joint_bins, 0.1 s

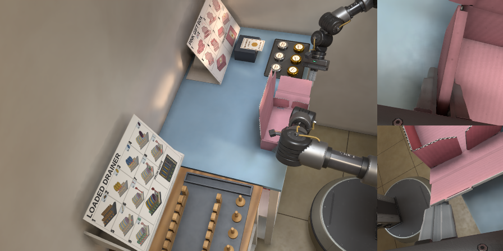R joints 98 71 -117 116 -39 22 -115, 425 -301 931, 4 67 -74, 96 -23 -16, 0. L joints 96 1 -119 105 -65 -26 11, 521 44 865, 43 -2 -90, -3 -100 0, 9. Torso joints 737. Base. Camera 440 916 2382, 27 -49 -83, -94 -30 -13

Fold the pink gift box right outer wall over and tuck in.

120 125 129 118 130 122 156 1 128 129 128 128 128 128 128 10 128 128 128 128
